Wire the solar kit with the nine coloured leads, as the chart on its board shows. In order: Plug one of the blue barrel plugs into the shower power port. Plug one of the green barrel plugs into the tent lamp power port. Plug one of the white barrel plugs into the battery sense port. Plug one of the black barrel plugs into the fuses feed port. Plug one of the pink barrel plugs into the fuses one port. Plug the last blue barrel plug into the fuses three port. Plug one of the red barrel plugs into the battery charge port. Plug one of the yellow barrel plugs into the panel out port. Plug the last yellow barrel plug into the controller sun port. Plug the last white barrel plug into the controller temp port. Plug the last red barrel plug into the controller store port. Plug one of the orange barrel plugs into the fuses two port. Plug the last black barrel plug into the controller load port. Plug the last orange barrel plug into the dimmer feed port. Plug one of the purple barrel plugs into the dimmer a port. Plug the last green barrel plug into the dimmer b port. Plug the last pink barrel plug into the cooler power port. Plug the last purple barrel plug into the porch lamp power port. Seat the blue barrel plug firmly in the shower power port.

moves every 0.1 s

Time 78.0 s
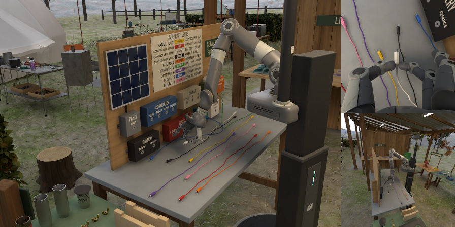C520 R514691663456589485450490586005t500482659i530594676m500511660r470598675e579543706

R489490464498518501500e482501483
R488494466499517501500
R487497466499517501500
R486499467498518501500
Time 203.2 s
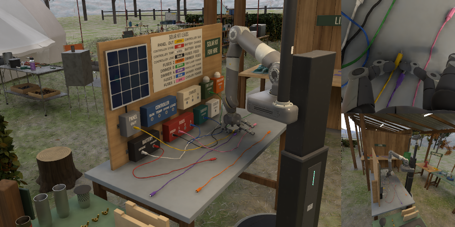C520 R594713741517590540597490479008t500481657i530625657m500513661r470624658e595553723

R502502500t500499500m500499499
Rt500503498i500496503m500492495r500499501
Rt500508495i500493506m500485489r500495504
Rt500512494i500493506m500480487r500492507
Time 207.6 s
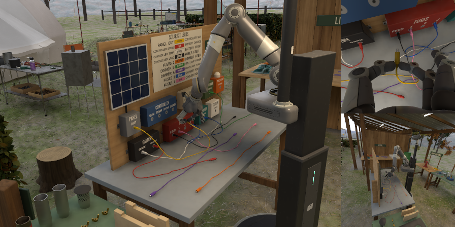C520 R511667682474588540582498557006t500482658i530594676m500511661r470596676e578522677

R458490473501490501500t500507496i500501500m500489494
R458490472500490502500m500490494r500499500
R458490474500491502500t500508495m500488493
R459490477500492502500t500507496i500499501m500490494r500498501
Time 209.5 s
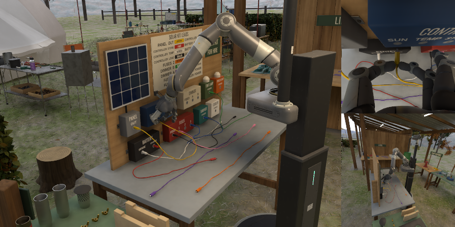C520 R474660668463587533567500574006t500482657i530594676m500511661r470594677e566533676

R494498506
R496499503
R497500501
R498500501
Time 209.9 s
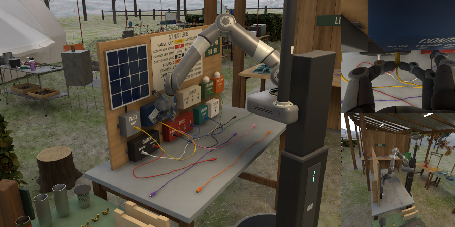C520 R472660670464588532567500574006t500482657i530594676m500511661r470594677e565534677

hold
Rt500507496i500501500m500490495
Rt500508495m500488493
Rt500509494m500486491
Rt500512492m500481488r500501499
R500499502t500517489m500474482
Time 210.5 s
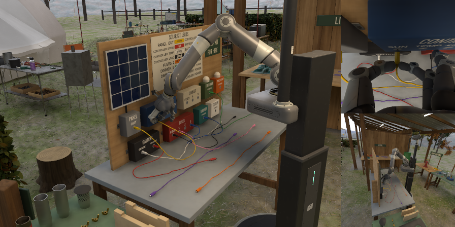C520 R472660670464588532567500574006t500482657i530595676m500511661r470594676e565534677

R500498503t500518488m500472480
R499498505t500520487m500471479
R499498506m500470479
R499498506r500500501
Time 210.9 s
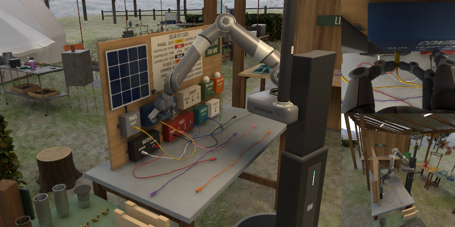C520 R471659671464588532567501574005t500483658i530595676m500511661r470595676e566534678

R498499507m500470477
R496500507
R495500507
R496500507
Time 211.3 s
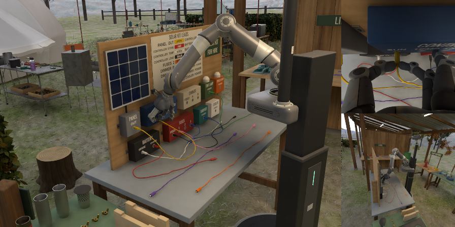C520 R471659672464588532567501574005t500483657i530595676m500511662r470595676e566535678

R496499507
hold
hold
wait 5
R499500505t500510494m500483489
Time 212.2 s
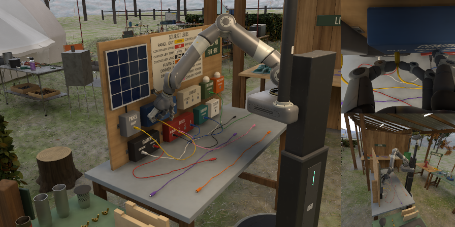C520 R471659672464588532567501574005t500483657i530595676m500511662r470595677e566535678

R501500504t500500499m500499500
Rt500498500m500501500
R501499503t500497500m500503500
Rt500496500m500505500
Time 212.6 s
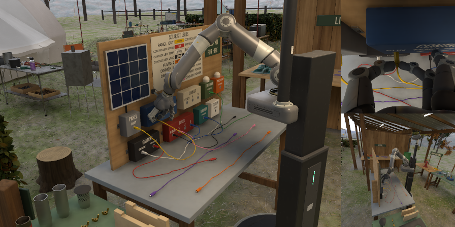C520 R471659672464587532567501574006t500482657i530594677m500511662r470595677e566534678

Rt500492500i500507497m500511499r500508496
R502498501t500491501i500515492m500512499r500517491
R504496499t500495500i500529481r500521487
R509497495i500525483m500504499r500519487
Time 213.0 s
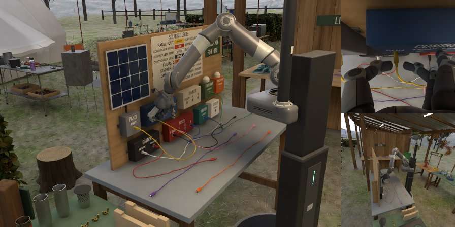C520 R472658672464587532567501574026t500474658i530607670m500523661r470611669e567533678

R514498492r500511491
R520498488499501499500r500509492
R528498484498502497500t500500501r500508493
R535498480497503495500r500506494
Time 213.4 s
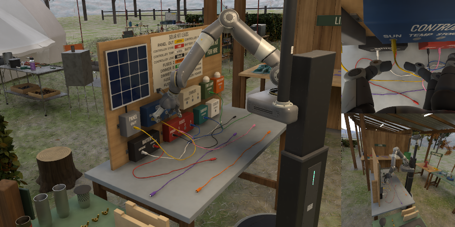C520 R481657667466589531568501573027t500473657i530624657m500524660r470618662e570528675

R541498478497504494500
R545499481496505493500r500505496
R548500485496506493500r500503497e516486499
R550503493496506493500r500503497
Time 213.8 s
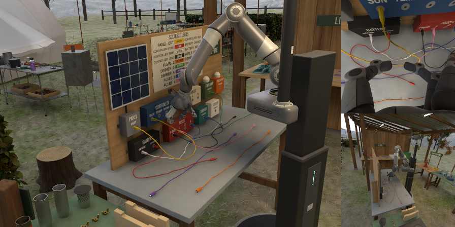C520 R501656659476593529573498568027t500473658i530624657m500524660r470621660e577521673

R551505500496506492500r500505496
R550507509497506492500r500503497
R547509516497507493500
R543511523497507493500r500505496
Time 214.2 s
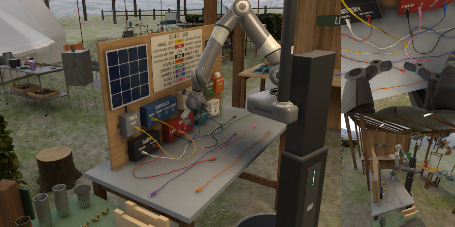C520 R523659662488596526579493561027t500473658i530624657m500524660r470620661e585516674

R541513528497507493500r500505496
R538513533498507493500
R536514535499507494500
R536514535500507495500
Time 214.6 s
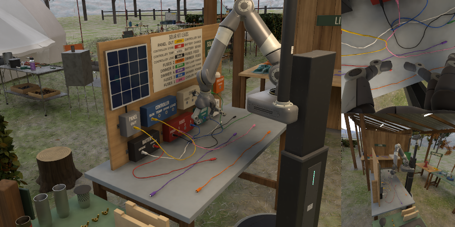C520 R540665676500597524584488552027t500473658i530624657m500524660r470624658e590515681

R536513534500507495500e510504518
R535513534500507495500
R535513536501507496500
R535513535502507497500
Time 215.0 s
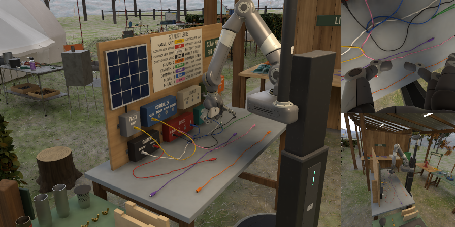C520 R554671690508597523588482544027t500473658i530624657m500524660r470625657e594517689

R536513534502507498500
R536513534503507498500
R536514535503507499500
R535513535504507500500e508507515
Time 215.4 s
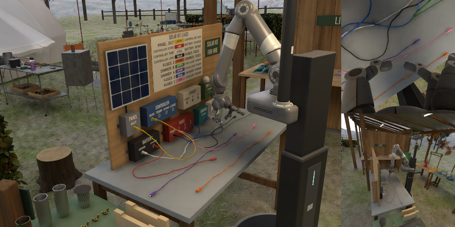C520 R571678708513596525592479532027t500473658i530624657m500524660r470625657e597519695

R536513535504507500500
R536513534504506500500
R535513534505506501500
R535513534505507502500e515510521
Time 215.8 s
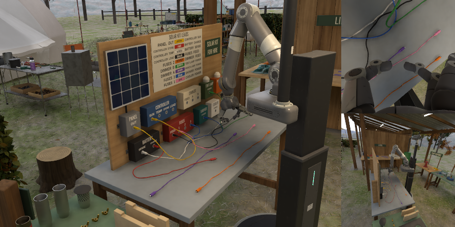C520 R587684724515594530595478522027t500473658i530624657m500524660r470625657e602523702

R536513534505507502500e521512524
R536513535505506503500e524513525
R534513536505506503500e527514525
R531514538505506504500
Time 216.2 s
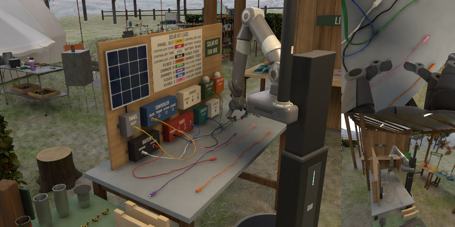C520 R603690740515593534598481511027t500473658i530624657m500524660r470625657e612529714

R527515541505506504500
R516516544505505504500
R502516544505505504500
R484514540505504504500
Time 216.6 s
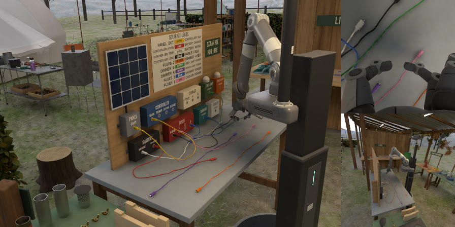C520 R610697759512591539599487501027t500473658i530624657m500524660r470625657e621537723

R468511534504503503500
R460509528e473516504
R458508524e470515501
R462506521
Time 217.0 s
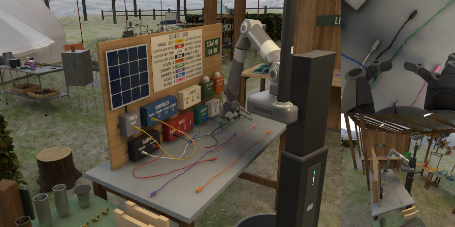C520 R594702772511590542599489498027t500473658i530624657m500524660r470625657e610545725

R467504518
R473503514
R478502512
R484501509
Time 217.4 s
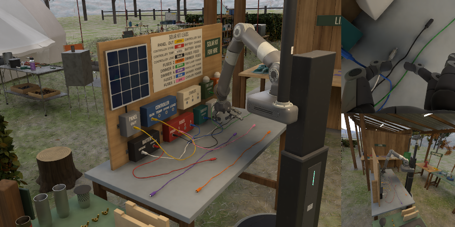C520 R582703778511590542599489498027t500473658i530624657m500524660r470625657e601550724

R489501505
R494500503
hold
hold
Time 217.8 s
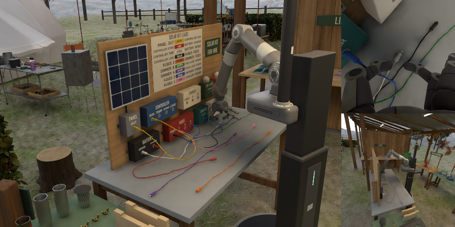C520 R578704781511590542599489498027t500474658i530624657m500524660r470625657e600551724

hold
hold
hold
hold
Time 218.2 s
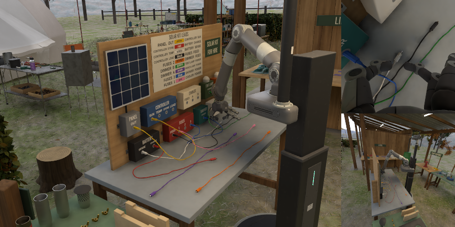C520 R578704781510590542599490498027t500474658i530624657m500524660r470625657e600551724

R501504501
R501508502
R502512503
R502514503
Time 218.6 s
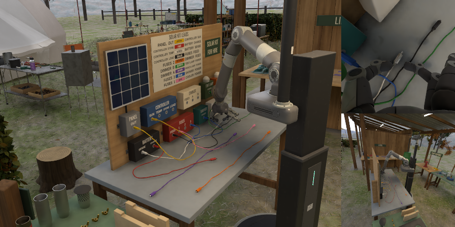C520 R579707782510590542599490498027t500474658i530624657m500524660r470625657e599553726

R501514502
R501513501
R501510500
R501508499
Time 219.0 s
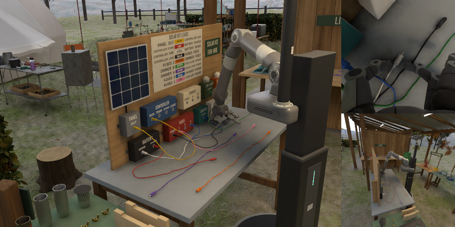C520 R579711782509590542600491498028t500473658i530624657m500524660r470625657e599557727

hold
Rt500505500m500495500
R501504499
R501504499500501498500t500505500m500495500
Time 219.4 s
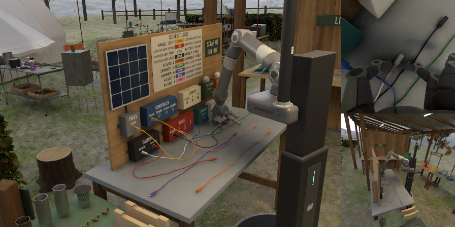C520 R579712782509590542600491498021t500476658i530624657m500520660r470625657e599558728

Rt500504500m500495500
R501503500t500504500m500495500
Rm500495500
Rt500505499m500495500
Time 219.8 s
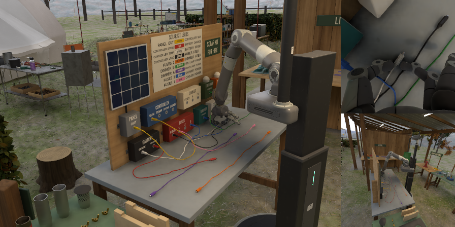C520 R578712782509590542600491497014t500478659i530624657m500515660r470625657e599558728

Rt500505499m500495500
Rt500505499m500495500
Rt500505499m500494499
Rt500503498m500495497r500499500
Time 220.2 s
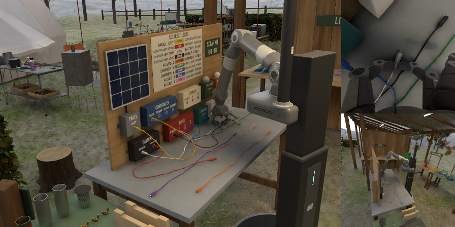C520 R578712782509590542600491497007t500480659i530624657m500511661r470625657e599558728

Rt500505497i500498502m500493496r500497502
Ri500496503m500493496r500495505
Rt500506497i500495504m500492496r500495505
Ri500496504r500494505
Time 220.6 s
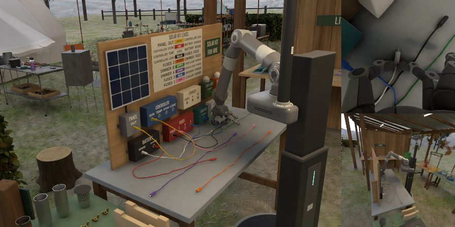C520 R579712782509590542600491497006t500481658i530620661m500510660r470621660e599558728

Rt500507496i500493505m500491495r500495504
Rt500508496i500493505m500490495
Rr500495503
R501503500t500509496i500494504m500489494r500495504
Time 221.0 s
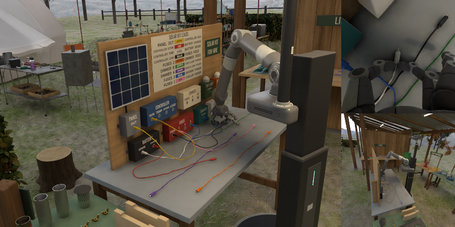C520 R579712782509590542600491497005t500481659i530613666m500510660r470616664e599558728

R501504500t500509495i500495504m500488493r500494504
Rt500510495i500495504m500487493r500493505
Ri500496503m500486492r500495503
Rt500511494i500498501r500494504
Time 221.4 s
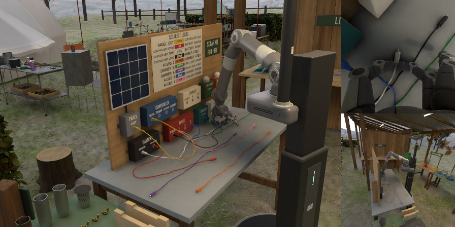C520 R579712782510590542599490497005t500481659i530608670m500509660r470614665e599558728

R501503500m500485491r500493505
Rt500512494i500499500m500484491r500492505
Rt500513493i500497502m500484490r500492505
Ri500495502m500483490
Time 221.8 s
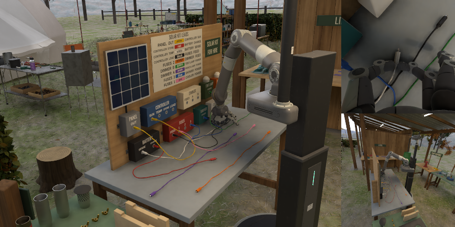C520 R579712782510590542599490497005t500480659i530606670m500509660r470613666e598558727

Rt500514492i500495503m500482489r500492505
hold
R500502500t500515491i500497502m500481488r500492505
R501497499e504497501
R503490496t500516491i500497501m500479487r500492505
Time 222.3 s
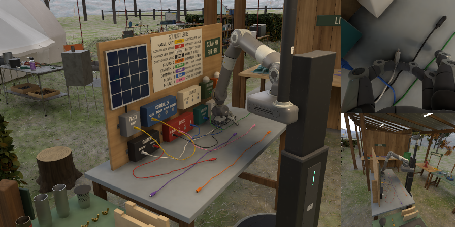C520 R579711782511590542599489497005t500481659i530601674m500509660r470609669e599557727

R509483490t500516490i500497501m500479486r500492505
R514478483t500517490i500496501m500478486r500492505
R519479476
R524483471
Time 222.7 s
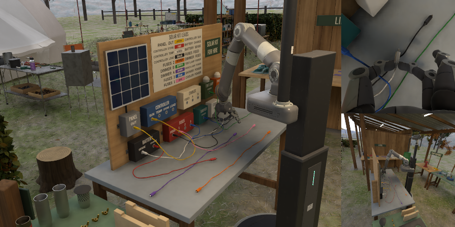C520 R584704776510590542599490497005t500481660i530597675m500509660r470601674e603547724

R527487467502498498500i500499501e519481495
R526489465504496497500e518487497
R521490463504495497500e510490496
R514490461505495496500e500492495
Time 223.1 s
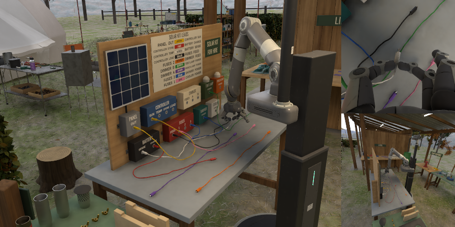C520 R596697759511588547599487502005t500481660i530595676m500509661r470598675e610540722

R504489459505495496500
R495488459505494496500
R486488460505494495500
R480489462505494495500
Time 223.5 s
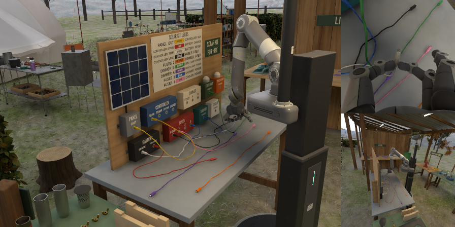C520 R596692744511584554598482509005t500481660i530595676m500510661r470598675e602538717

R475489464504493496500
R473489466504493496500e467498479
R472488468503493496500e470498478
R471489469502493496500e472496476
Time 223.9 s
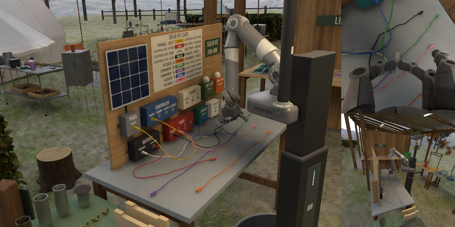C520 R584686726509579561595474519005t500481660i530595676m500509661r470598675e588536708

R469489470502493497500e474495474
R469489471502492498500e478495474
R468488472501492498500e484493476
R468488473500493498500e488492478
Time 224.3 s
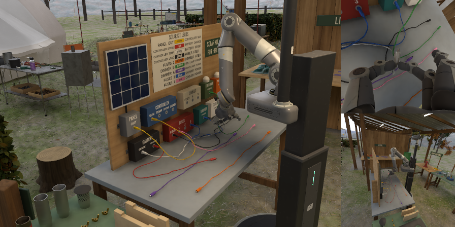C520 R570681713505577564591470529005t500481660i530595676m500509661r470598675e578534696

R467488474499492499500
R466489475498492499500
R466488476498492500500
R466488477498492501500e500492488
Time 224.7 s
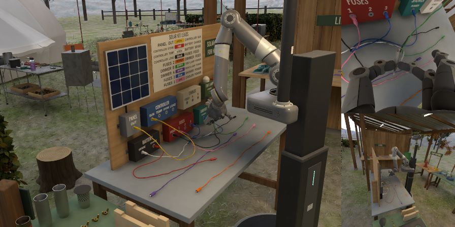C520 R555676701498578563586469540005t500481660i530595676m500509661r470598675e576530687

R465488477497492501500e502493492
R464488479496492501500e504492493
R464488479495492502500e504493494
R465488478495493503500e504494496
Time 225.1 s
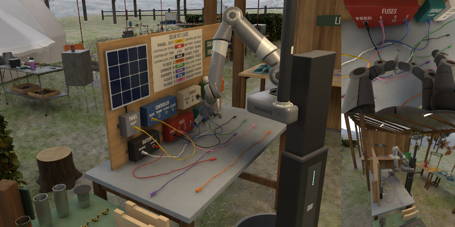C520 R541671692491580559582472551005t500481660i530595676m500509661r470598675e577526683

R465488479495493504500e504495497
R464488480495493504500e505496498
R464488480494493504500e504497500
R463488481494493505500e503498502
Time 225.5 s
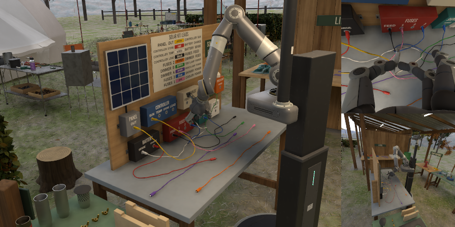C520 R525666682481584551577480561005t500481660i530595676m500509661r470598675e578525682

R462489484494493505500e502500504
R461490487494493505500e501503506
R459491491494494505500e500505508
R459492497494495505500e499508511
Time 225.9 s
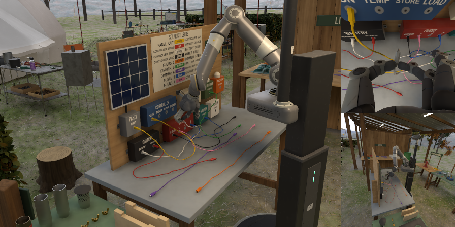C520 R505661674470587540571492570005t500481660i530595676m500510661r470598675e578526685

R461494504495496505500e498510513
R465497510497497504500e497512514
R472499513498498503500e496512511
R479501513
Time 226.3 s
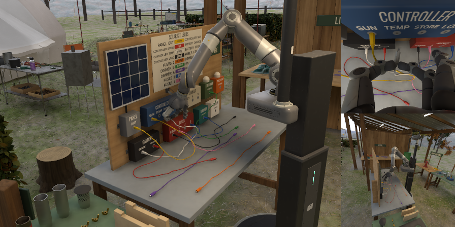C520 R490659676464587534568499574005t500481660i530595676m500510661r470598675e576531690

R485500511
R490500507
R495500504
hold
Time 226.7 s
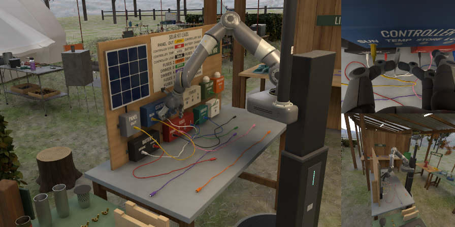C520 R484659680463587533567500574005t500481660i530595676m500510661r470598675e575533691

hold
hold
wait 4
R497500502500499500500
R494499504
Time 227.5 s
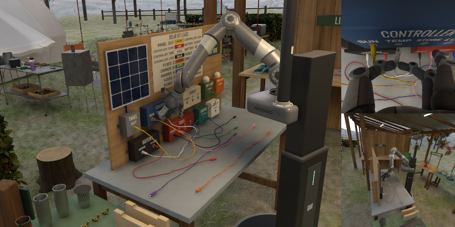C520 R483659681463587533567500574005t500481660i530595676m500510661r470598675e575534691

R494499504
R496500503
R498500502
R498499502
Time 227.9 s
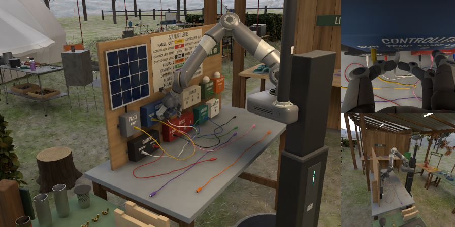C520 R481659682463587533567500575005t500481660i530595676m500509660r470598675e574534692

hold
hold
hold
hold
hold
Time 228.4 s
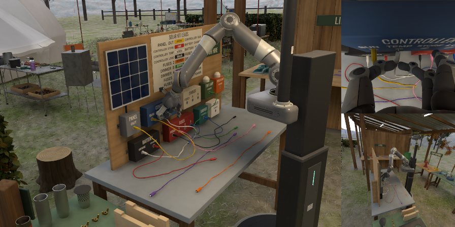C520 R481659682463587533567500574005t500481660i530595676m500509660r470598675e574535692

R500499503t500520486m500472479
R501498506t500521485m500471478
R501497508
R501498509t500522485m500471478
